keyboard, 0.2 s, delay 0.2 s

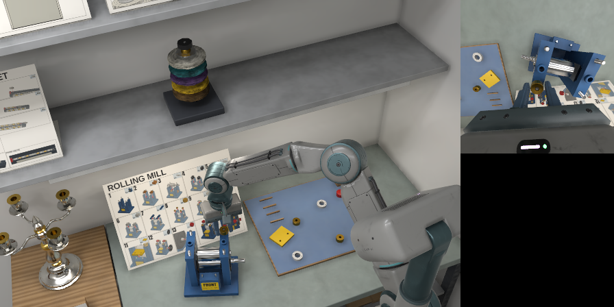R -100 1234 993, 0 100 0, -95 0 -31, 31. Base. Camera 1417, -4 68 73, 100 6 0

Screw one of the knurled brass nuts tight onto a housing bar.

> x31
